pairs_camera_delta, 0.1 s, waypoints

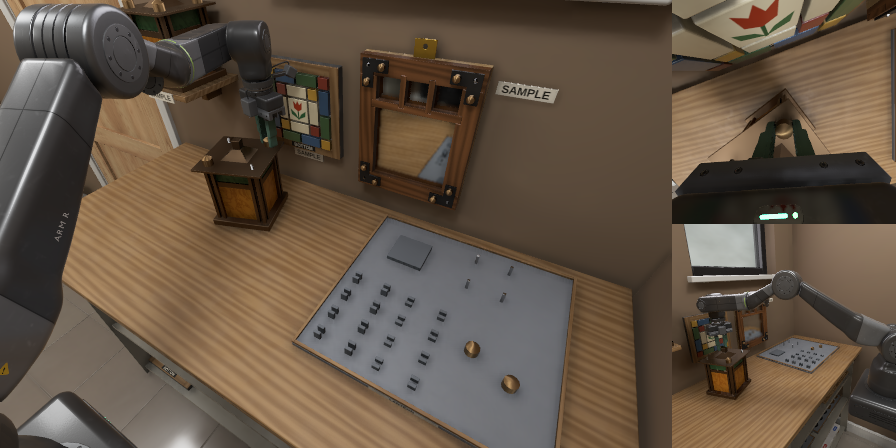R -168 -211 863, 4 75 66, 71 45 -54, 24. Base. Camera 596, -3 -75 -66

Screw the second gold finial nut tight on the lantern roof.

position x=-2 y=+0 z=-1 rotation rx=+1.4 ry=+40.0 rz=+35.6 grip=-24 | base forward=+0 left=+0 turn_left=+0.0
